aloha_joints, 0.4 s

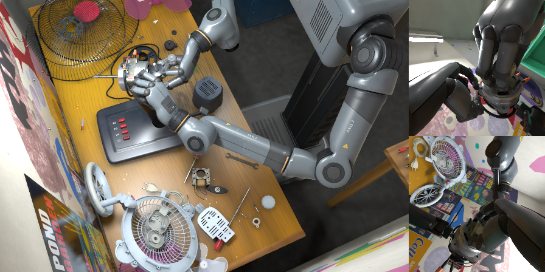R joints 31 35 -56 121 -17 -54 -17, 576 9 408, 94 -21 -28, 22 98 -1, 29, tips 16 24 123, 26 70 125, 6 70 126, -14 43 57. L joints 29 47 -43 99 18 19 22, 645 41 430, 65 -66 -37, -7 44 -89, 4, tips 17 -32 108, 25 -61 109, 6 -44 75, -13 -41 66. Torso joints 770. Base. Camera 675 587 1384, -16 -35 -93, -94 33 4
[0.509, 0.813, -0.752, 1.728, 0.310, 0.328, 0.392, 0.04, 0.017, -0.032, 0.108, 0.025, -0.061, 0.109, 0.006, -0.044, 0.075, -0.013, -0.041, 0.066, 0.539, 0.611, -0.972, 2.118, -0.299, -0.951, -0.297, 0.31, 0.016, 0.024, 0.123, 0.026, 0.070, 0.125, 0.006, 0.070, 0.126, -0.014, 0.043, 0.057, 0.770, 0.000, 0.000, 0.000]

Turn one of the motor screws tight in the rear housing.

[0.493, 0.820, -0.737, 1.766, 0.306, 0.298, 0.393, 0.07, 0.017, -0.032, 0.108, 0.026, -0.067, 0.113, 0.006, -0.044, 0.075, -0.013, -0.041, 0.066, 0.536, 0.614, -0.973, 2.127, -0.298, -0.953, -0.298, 0.15, 0.026, 0.080, 0.089, 0.023, 0.037, 0.112, 0.006, 0.036, 0.108, -0.013, 0.043, 0.057, 0.770, 0.000, 0.000, 0.000]
